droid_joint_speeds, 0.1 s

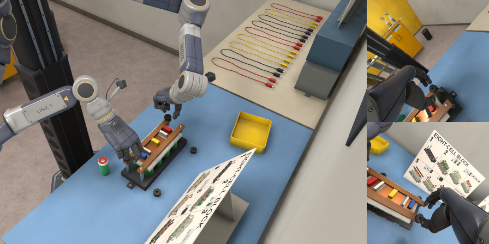R joints 60 41 -105 119 8 -84 61, 414 -122 144, 1 2 -100, 100 -5 1, 31, tips 15 24 124, 24 70 125, 6 70 125, -10 41 65, -21 39 59. L joints 14 75 -98 65 102 -106 -143, 416 96 142, 1 0 -100, 96 -29 1, 31, tips 15 -24 125, 23 -70 126, 6 -70 125, -10 -40 66, -21 -39 60. Torso joints 722. Base. Camera 829 -519 889, -34 59 -73, 83 55 5

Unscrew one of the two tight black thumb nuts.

[-0.10, -0.24, -0.08, -0.02, -0.39, -0.38, 0.45, 0.68, 0.000, 0.000, 0.000, 0.000, 0.000, 0.000, 0.000, 0.000, 0.000, 0.000, 0.000, 0.000, 0.000, 0.000, 0.000, -0.09, 0.03, -0.16, 0.18, -0.12, -0.01, -0.30, 0.68, 0.000, 0.000, 0.000, 0.000, 0.000, 0.000, 0.000, 0.000, 0.000, 0.000, 0.000, 0.000, 0.000, 0.000, 0.000, 0.005, 0.000, 0.000, 0.00]
